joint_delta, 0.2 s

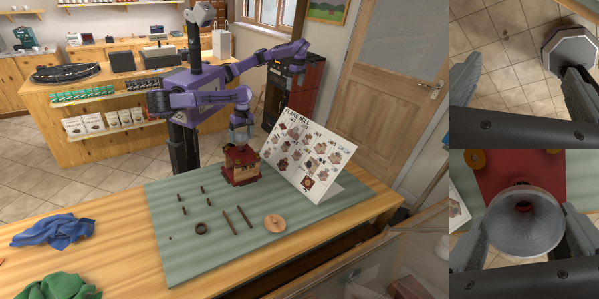R joints 130 48 63 120 85 97 67, 417 -155 226, 1 0 -100, -53 -85 -1, 83. L joints 121 67 82 96 -22 -140 -113, 478 363 323, 0 0 -100, -30 -95 0, 94. Torso joints 791. Base. Camera 841 -947 816, -44 68 -59, 84 54 -1

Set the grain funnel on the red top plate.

R499504495500498501495490 L500498500499500500501500 B500500500
